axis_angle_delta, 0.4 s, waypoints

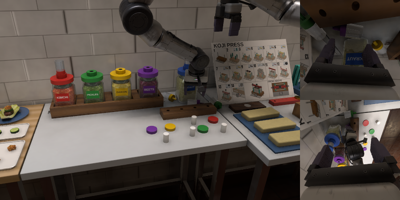R 160 -60 350, -1 1 -100, -98 17 1, 94. L 215 25 79, 22 -17 -96, 60 80 0, 69. Base. Camera -561 675 515, 79 -43 -44, -47 -88 0

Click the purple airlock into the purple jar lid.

left position: 0.2 -0.1 -4.0; rotation: 0.11 -0.06 0.99 0.5
base: 0.0 0.0 0.0
